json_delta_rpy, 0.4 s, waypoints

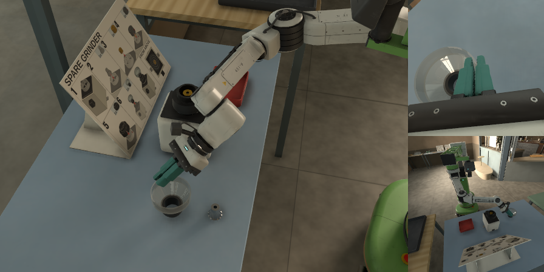R 808 590 100, 47 66 -59, 82 -58 1, 7. Camera 424 1096 981, 30 -58 -75, -89 -46 0

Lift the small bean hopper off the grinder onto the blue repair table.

{"arm": {"position": {"x": -0.5, "y": 1.5, "z": -18.3}, "rotation": {"roll": -0.8, "pitch": -0.1, "yaw": 0.0}, "grip": 0.28}}
